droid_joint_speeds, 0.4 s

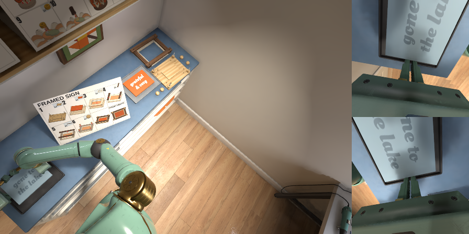R joints 53 15 -59 77 85 -116 3, 502 -93 822, 0 0 -100, 100 -9 0, 6. L joints 74 19 -91 72 99 -90 -14, 520 104 821, -1 -1 -100, -100 9 1, 6. Torso joints 347. Base. Camera 94 -195 1986, 2 -43 -90, -80 -54 24

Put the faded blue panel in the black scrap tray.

[0.00, 0.00, 0.00, -0.01, -0.01, 0.01, -0.01, 0.93, 0.00, 0.00, 0.00, -0.01, 0.00, 0.01, -0.01, 0.93, 0.000, 0.000, 0.000, 0.000]
